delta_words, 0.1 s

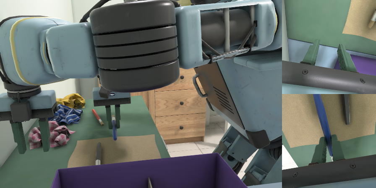R -97 308 717, 0 100 1, -99 0 -14, 13. L -246 254 485, 0 100 0, 99 0 12, 40. Base. Camera 1153, -1 28 96, 100 4 0

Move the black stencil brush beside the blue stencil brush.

R left 3 down 4 near 46 tipaway 0 close 4 L right 0 B500500500
